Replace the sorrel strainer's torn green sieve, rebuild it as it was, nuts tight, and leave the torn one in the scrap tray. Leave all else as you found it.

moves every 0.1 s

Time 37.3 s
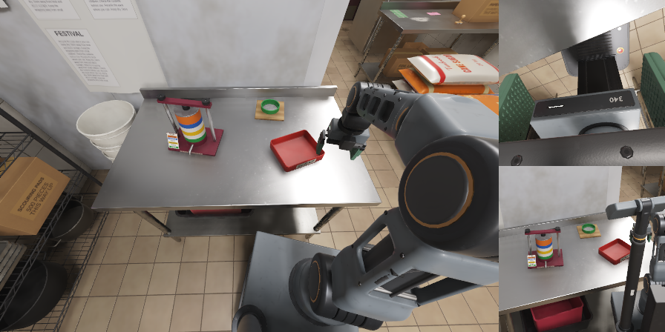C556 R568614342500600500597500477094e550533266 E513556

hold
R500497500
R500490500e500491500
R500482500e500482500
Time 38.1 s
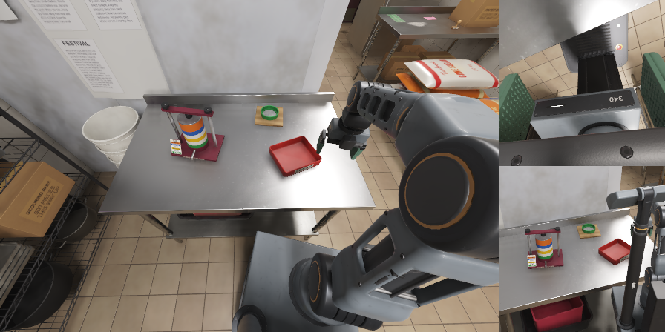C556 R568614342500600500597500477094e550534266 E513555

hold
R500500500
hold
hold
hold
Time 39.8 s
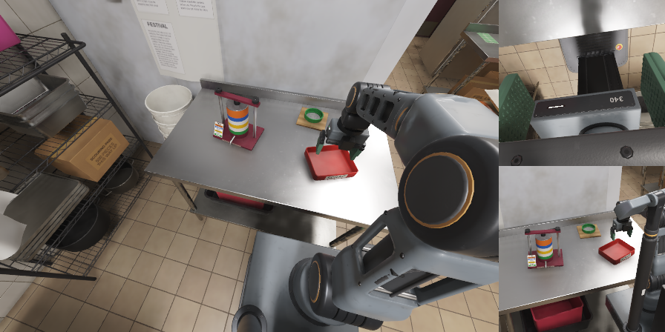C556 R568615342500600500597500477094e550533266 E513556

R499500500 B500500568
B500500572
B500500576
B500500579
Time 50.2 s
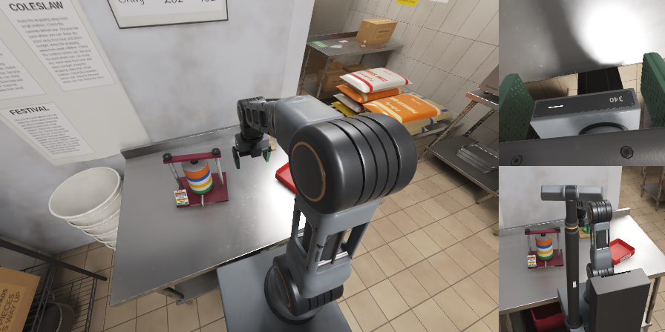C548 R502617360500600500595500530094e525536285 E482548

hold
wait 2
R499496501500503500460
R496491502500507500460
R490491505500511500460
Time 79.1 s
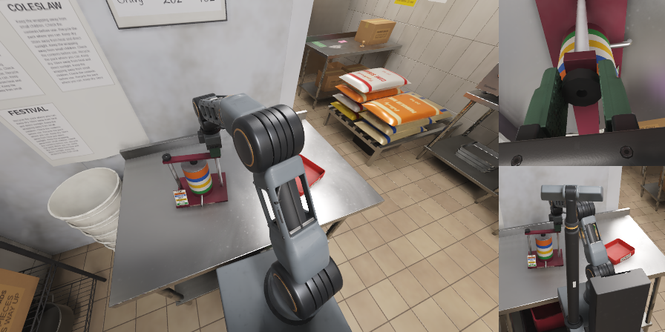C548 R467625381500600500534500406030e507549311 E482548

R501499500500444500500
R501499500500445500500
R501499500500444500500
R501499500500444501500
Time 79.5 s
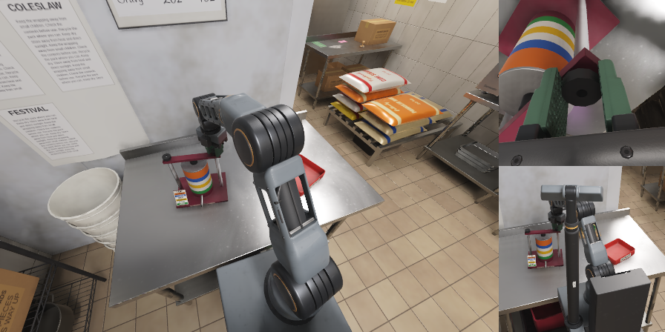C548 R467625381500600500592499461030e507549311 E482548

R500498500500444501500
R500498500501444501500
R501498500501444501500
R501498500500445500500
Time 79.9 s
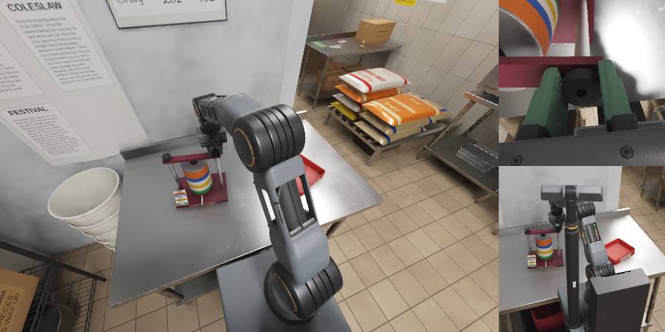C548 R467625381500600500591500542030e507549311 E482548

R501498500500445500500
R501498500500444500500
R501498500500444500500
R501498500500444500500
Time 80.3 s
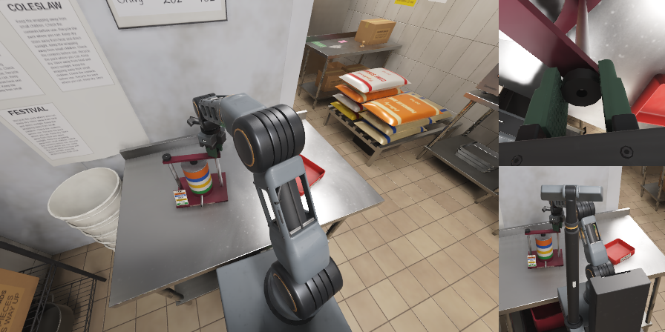C548 R467625381500600500531500595030e507549311 E482548

R501498500500445500500
R501498500501444500500
R501498500501444500500
R501497500500444500500
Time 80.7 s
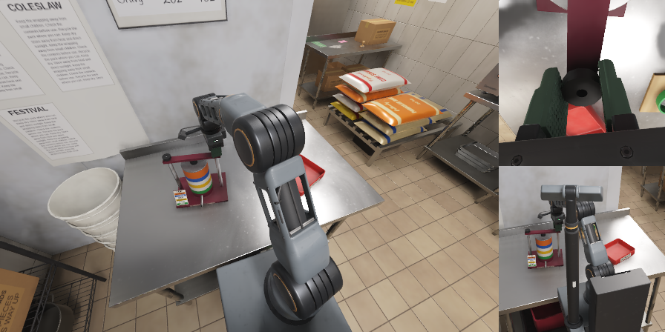C548 R467625381500600500451500587030e507549311 E482548

R501497500500444500500
R501497500501445500500
R501497500501445500500
R500497500500446500500
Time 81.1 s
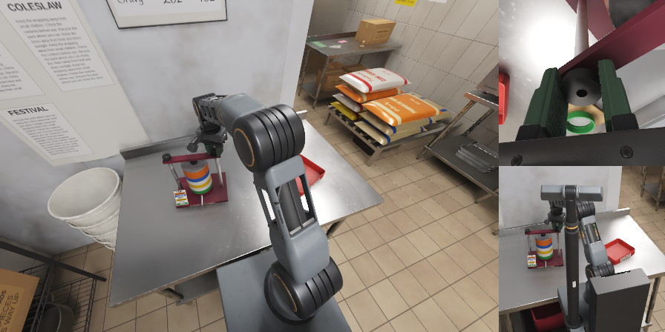C548 R467625381500600500403500523030e507549311 E482548

R500497500500454500500
R501497500500466501500
R501497500500481501500
R501497500500494500500
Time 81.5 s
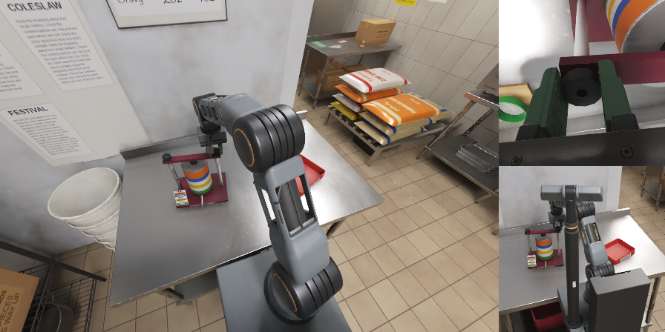C548 R467625381500600500404500472029e507549311 E482548

R501497500500499500500
hold
R501497500500500500510
hold
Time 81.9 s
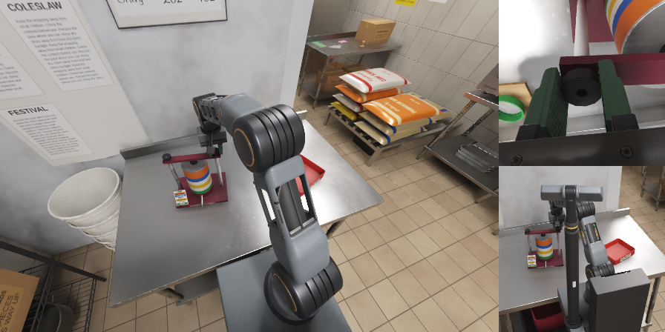C548 R467625381500600500404500471030e507549311 E482548

hold
hold
R499501500500502500500
R499501500500513500500
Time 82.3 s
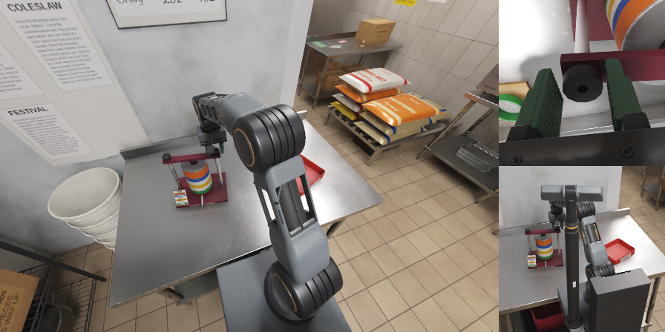C548 R467624381500600500403500474039e507549311 E482548

R500501499500526500500
R501501499500540500500
R500500500500550500500
R500500500500554500500
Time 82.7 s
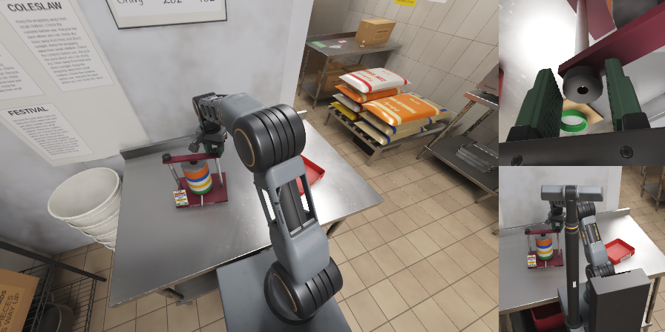C548 R467624381500600500407500536039e507549311 E482548

R500500500499555500500
R500500500499555500500
R500500500500556500500
R500500500500556500500
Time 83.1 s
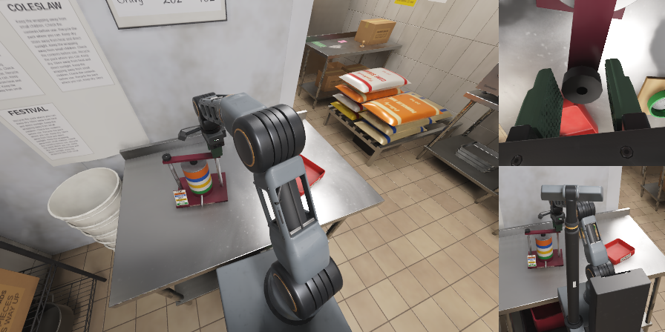C548 R467624381500600500463500593039e507549311 E482548

R500500500500556500500
R500500500500555500500
R500501500499555500500
R500500500499556500500
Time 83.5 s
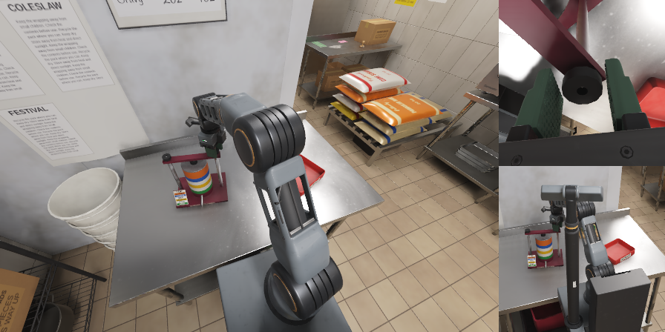C548 R467624381500600500543500590039e507549311 E482548

R500500501500556500500
R500500500500555500500
R500500499500555500500
R501500500500555500500
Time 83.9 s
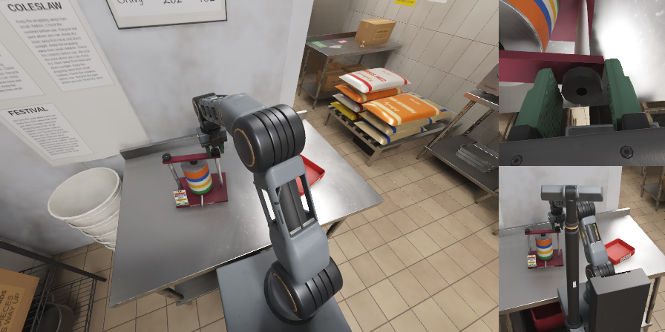C548 R467624381500600500596500529039e507549311 E482548

R500500500500556500500
R500500500499556500500
R500500500499556500500
R500500500500555500500
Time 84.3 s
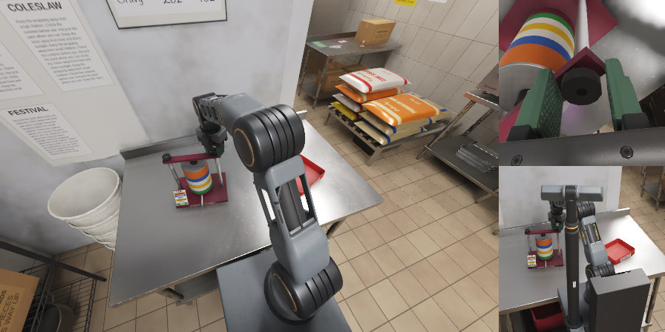C548 R467624381500600500591500458039e507549311 E482548

R500500500500555500500
R500500500500555500500
R500500500500556500500
R500500500500556500500
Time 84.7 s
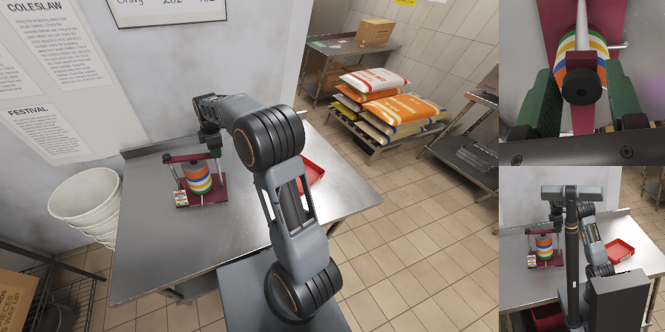C548 R467625381500600500521500402039e507549311 E482548

R500500500500556500500
R500501500500556500500
R500501500500554500500
R500500500500545500500
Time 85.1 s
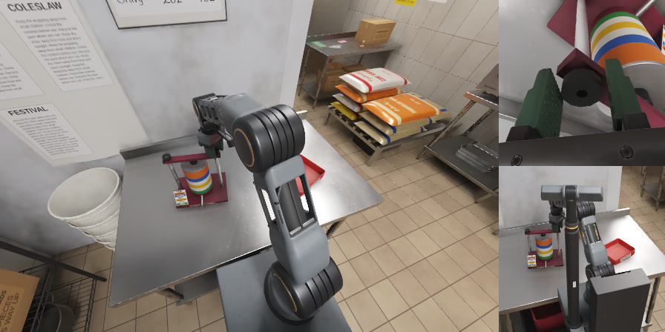C548 R467625381500600500444500417039e507549311 E482548

R500500500500533500500
R500500500500519500500
hold
hold
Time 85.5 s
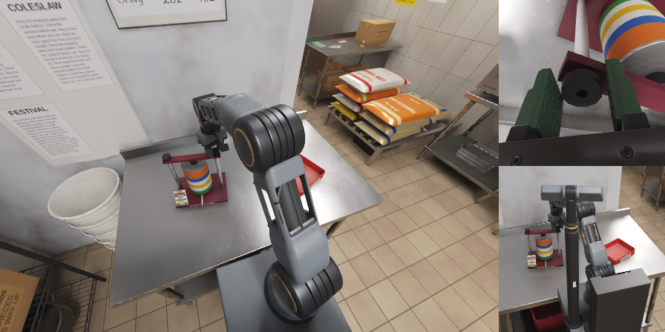C548 R467625381500600500426500433039e507549311 E482548

R500500500500499500460
hold
hold
hold
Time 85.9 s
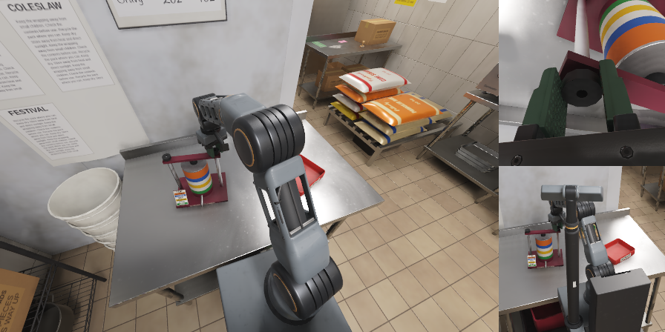C548 R467625381500600500427500432031e507549311 E482548

hold
hold
R500499500500498500500
R500499500500489500500
R500499500500476500500
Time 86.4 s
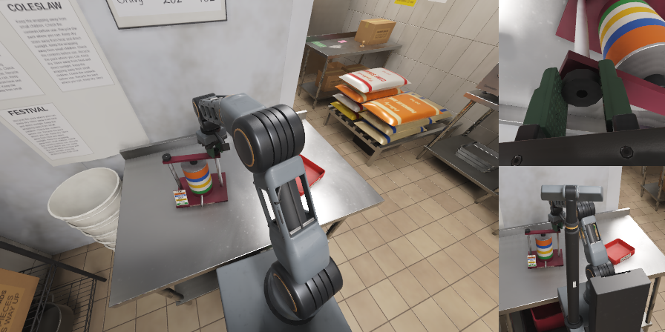C548 R467625381500600500431500427030e507549311 E482548

R500499500500463500500
R500499500500454500500
R500499500500450500500
R500499500500448500500
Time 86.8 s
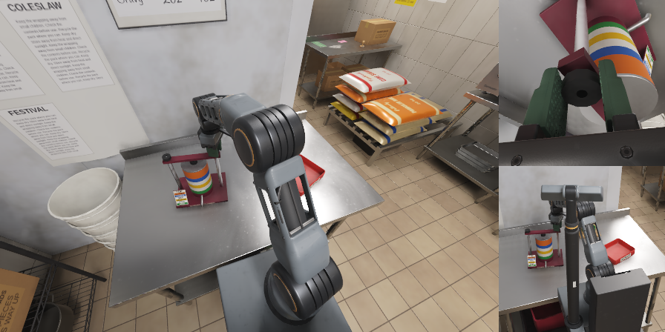C548 R467625381500600500488500401030e507549311 E482548

R500498500500448500500
R500498500500448500500
R500498500500448500500
R500498500500448500500
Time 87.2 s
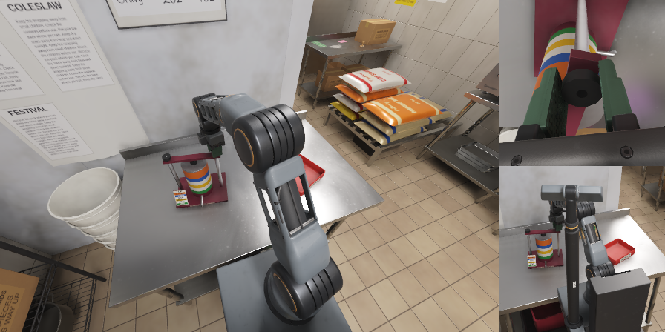C548 R467625381500600500561500420030e507549311 E482548

R500498500500448500500
R500498500500448500500
R500498500500448501500
R500498500500448501500
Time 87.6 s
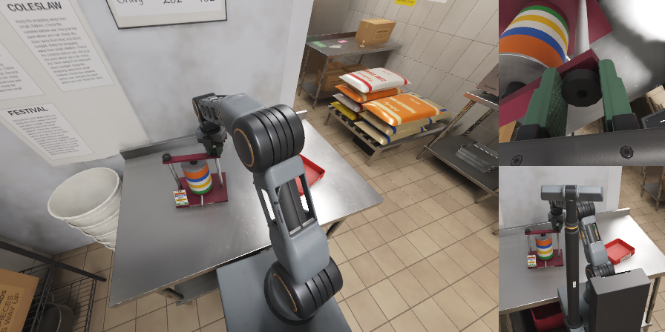C548 R467625381500600500599500485030e507549311 E482548

R501497500500448500500
R501497500501448500500
R501497500501449501500
R501497500500448500500
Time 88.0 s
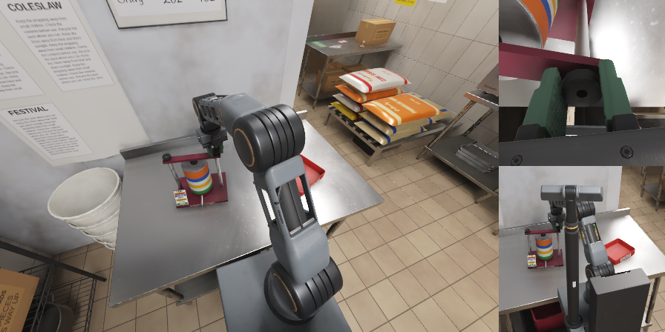C548 R467625381500600500581500558030e507549311 E482548

R501497500500449500500
R501497500500450500500
R501497500500457500500
R501497500500469500500
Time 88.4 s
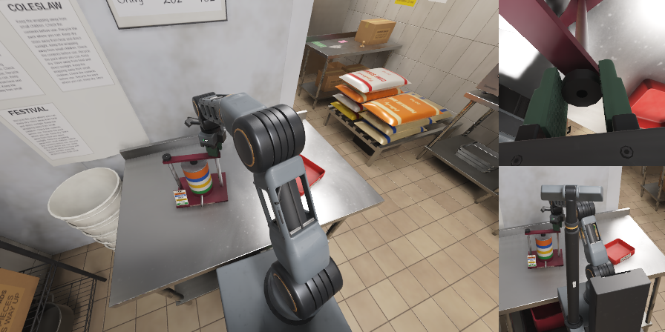C548 R467624381500600500524500597030e507549311 E482548

R500500500500482500500
hold
hold
hold
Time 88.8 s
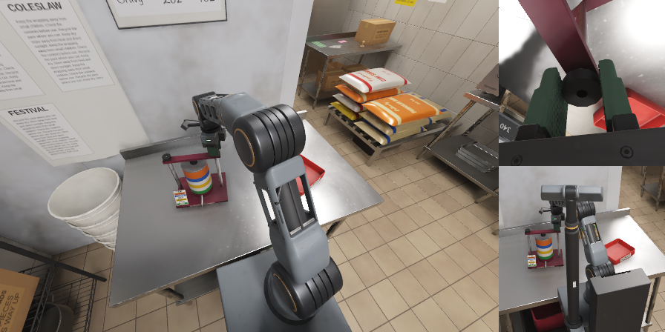C548 R467624381500600500508500600030e507549311 E482548

R500494500
R501488499500501500500
R503485493500504500500
R505487486500508500500
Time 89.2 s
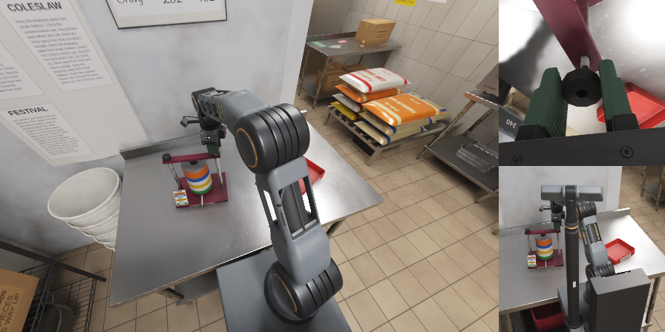C548 R468619379500600500512500599030e508547309 E482548

R508497477500513500500
R510510471500516500500
R510523472499518500500
R509531478499519500500
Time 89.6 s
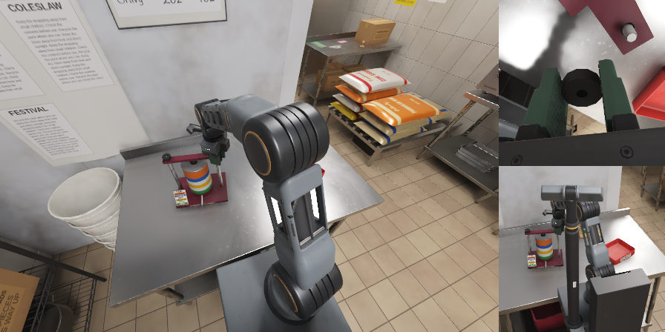C548 R472625368500600500536500593030e511542301 E482548

R508536483500519500500
R507537486500518500500
R507538487500518500500
R507538489500518500500
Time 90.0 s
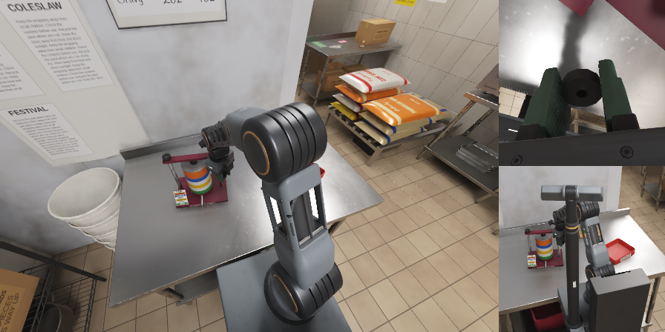C548 R475641361500600500560500580030e511543302 E482548

R507539490500519500500
R506539491500518500500
R506539491500518500500
R506539491500518500500
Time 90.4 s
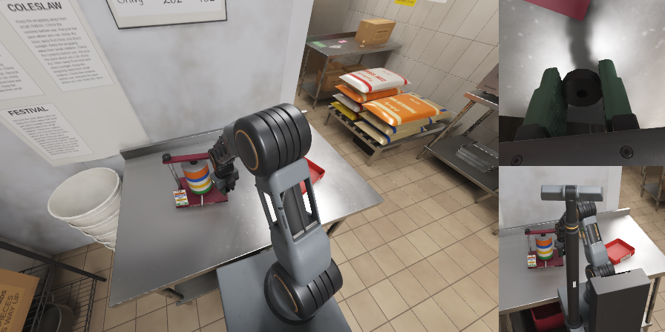C548 R478658357500600500580500560030e508546307 E482548

R506538491500518500500
R506539491500518500500
R505537493500517500500
R504534494500515500500
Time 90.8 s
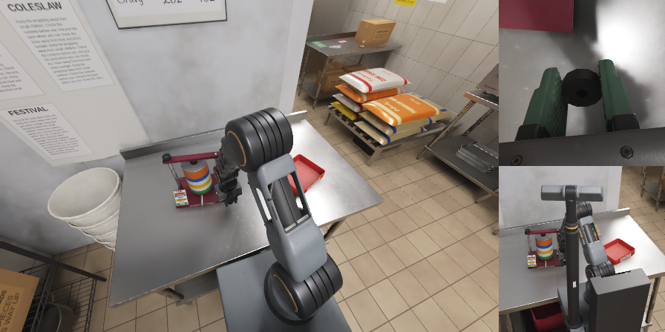C548 R480673354500600500592500540030e503552314 E482548

R502528497500508500500
R501523499
R500516500
R500510500
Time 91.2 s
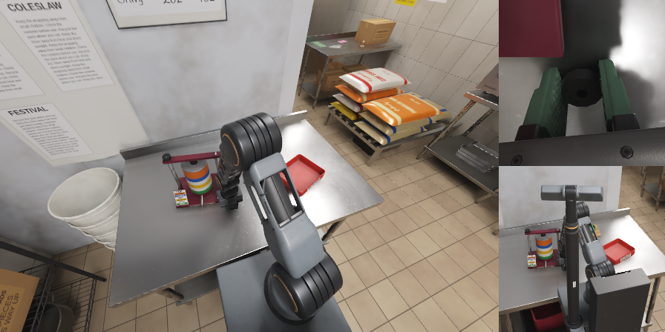C548 R480684353500600500594500534030e500558320 E482548

hold
R500501500
hold
hold
R500502500500500500518
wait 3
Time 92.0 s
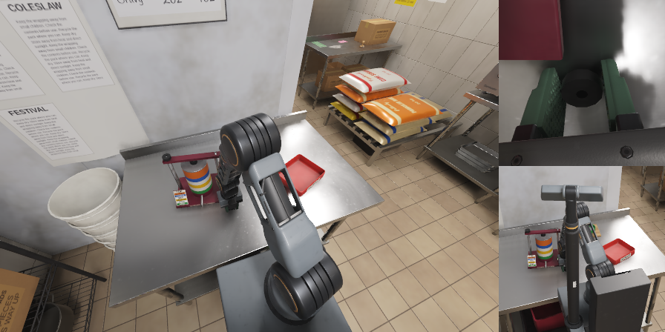C548 R480684353500600500594500534038e500559320 E482548

R500501500
hold
hold
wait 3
R500494500
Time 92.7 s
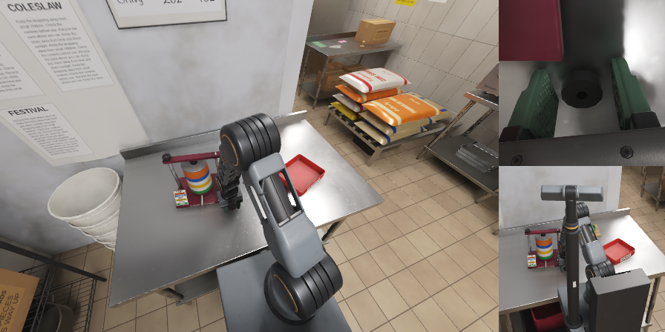C548 R480684353500600500594500534048e500559320 E482548

R499486500500501500500
R497479500500503500500
R493474501500505500500
R485466501500508500500
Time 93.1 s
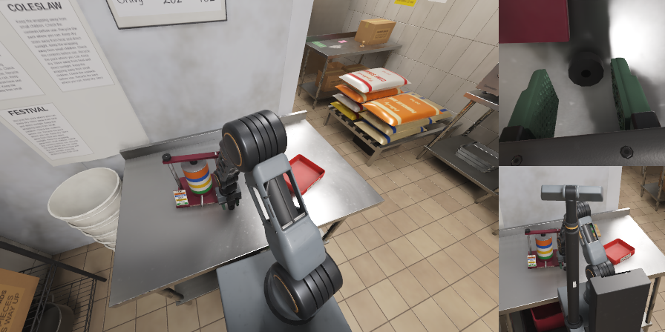C548 R479676353500600500595500530048e502554316 E482548

R478459501500511500500
R475455500500512500500
R475455500500513500500
R475455500500513500500
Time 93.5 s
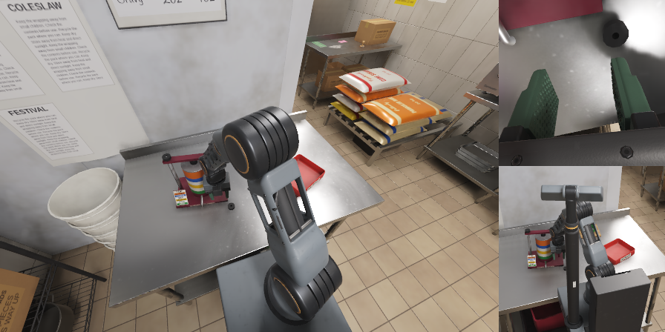C548 R469658354500600500599500512048e504547306 E482548

R474455501499513500500
R473456502499513500500
R471458504500513501500
R469459506500513501500
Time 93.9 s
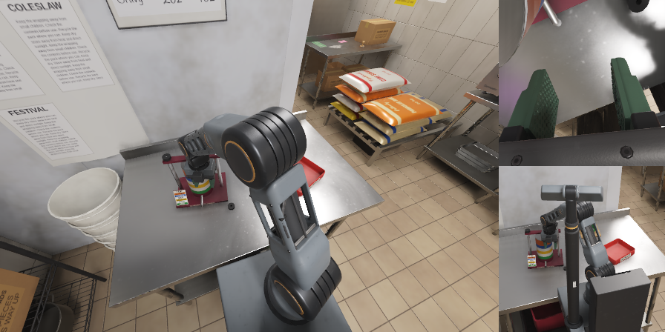C548 R457638355500600500600500493048e504544300 E482548

R467461509500513500500
R466465513500512500500
R463468516500513500500
R461473520499513500500
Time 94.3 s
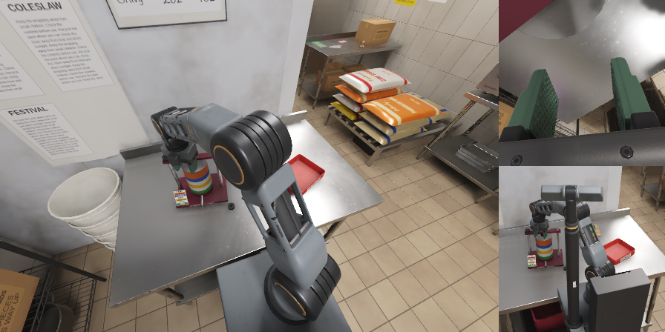C548 R442622360500600500596500473048e499548302 E482548

R460480523500512500500
R461489525500512500500
R465496524500511500500
R475503518500508501500
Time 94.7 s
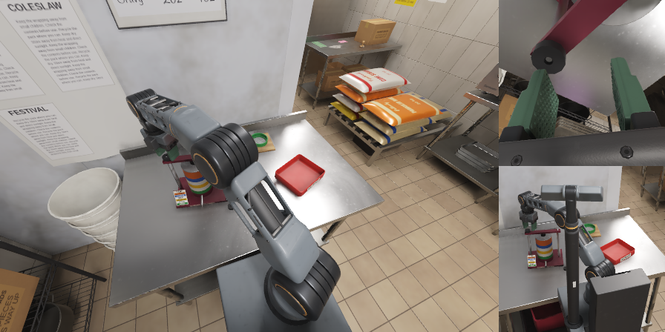C548 R426616370501600500590499456048e486561312 E482548

R486507512500505501500
R495505505
hold
hold
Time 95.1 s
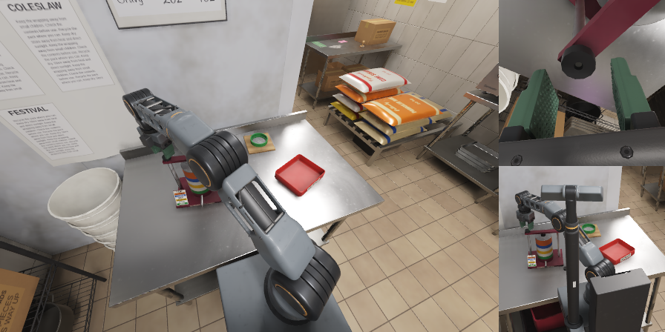C548 R422618373500600499588500452048e483567315 E482548

hold
R500504502
R499509502
R499514502
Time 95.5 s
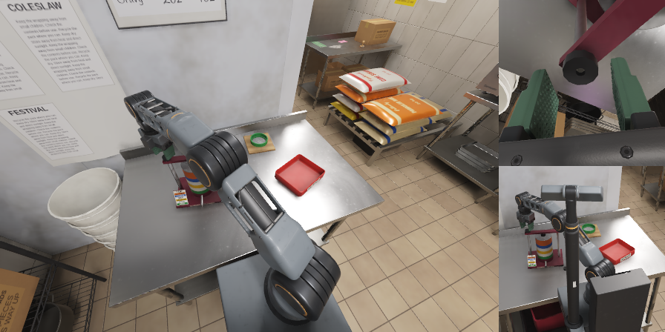C548 R422620374500600500588500452048e483567315 E482548

R500515501
R500513501
R500511500
R500506500
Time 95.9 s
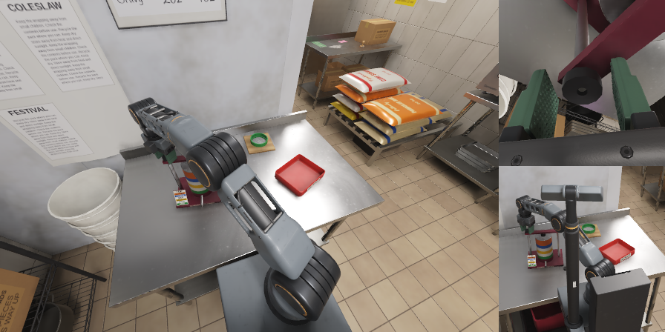C548 R422626374500600500588500452048e483568316 E482548

hold
hold
R500500500501500500460
R500500500501500500460
R500500500500500500460
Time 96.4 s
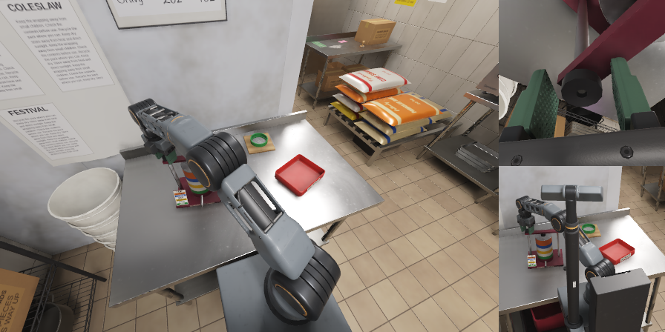C548 R422626374500600500588500453046e483568316 E482548

R500500500500500500460
R500500500500500500463
hold
hold
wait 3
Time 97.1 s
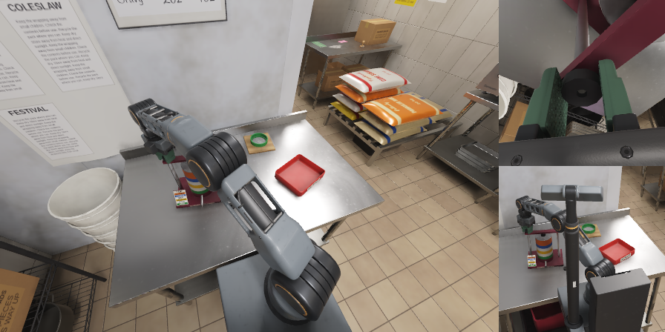C548 R422626374500600500588500453030e483568316 E482548

R500500500500488500500
R500500500500475500500
R500500500500463500500
R500500500500454500500
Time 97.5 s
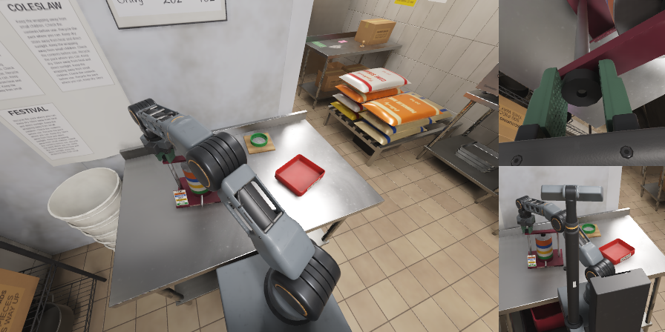C548 R422626374500600500599500483030e483568316 E482548

R500500500500450500500
R500499500500449500500
R500499500500449500500
R500499500500449500500
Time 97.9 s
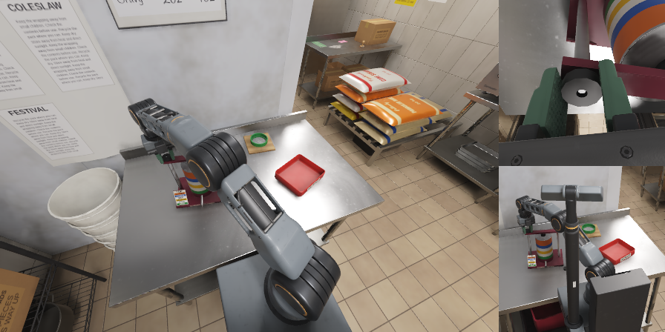C548 R422626374500600500588500547030e482568316 E482548

R500499500500449500500
R501499500501449500500
R501499500501449500500
R501500500500449500500
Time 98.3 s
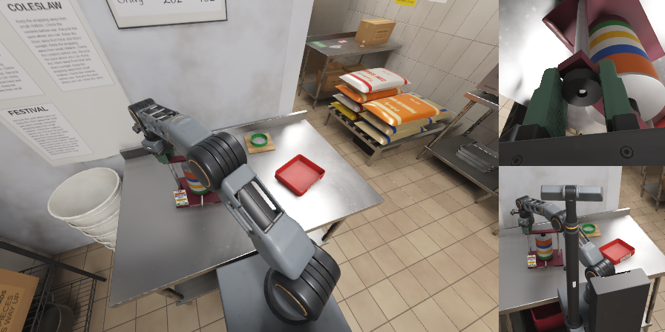C548 R422626374500600500522500598030e483568316 E482548

R501500500500449500500
R500499500501449500500
R500499500501448500500
R500499500501449500500
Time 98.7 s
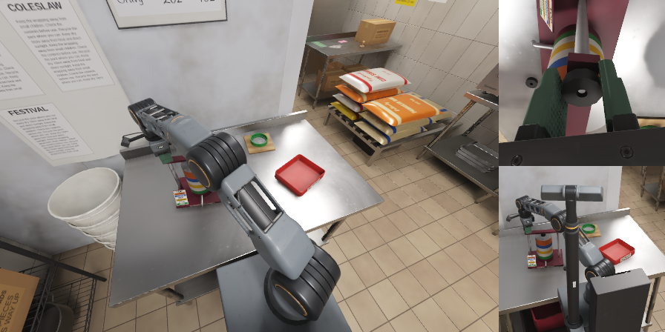C548 R422626374500600500449501586030e482568316 E482548

R501499501501449500500
R501499501501449501500
R500499501501449501500
R500499501501449501500
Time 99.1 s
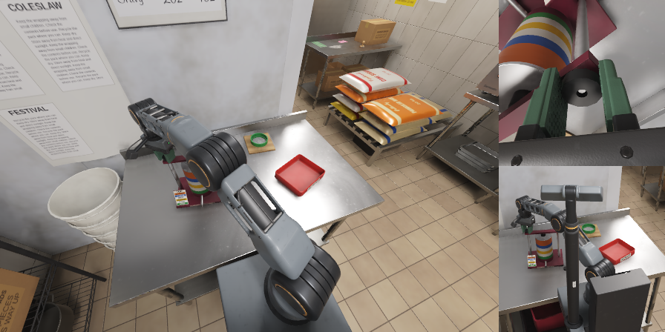C548 R422626374500600500407500536030e483568316 E482548

R500499501501449501500
R500499501500450501500
R500499501500458501500
R500499501500469501500
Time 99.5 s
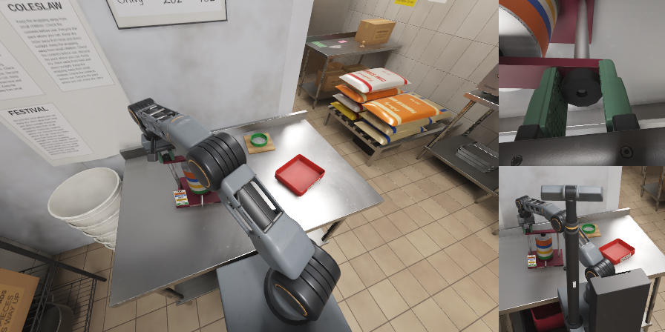C548 R422626374501600500409500458030e482568316 E482548

R500499501500483501500
R500499501500494501500
hold
hold
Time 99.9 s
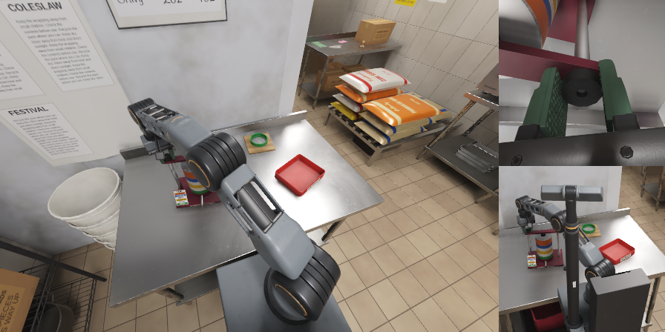C548 R422626374501600500417501444030e482568316 E482548

R500499501500501501510
R500499501500501501509
hold
R500500500
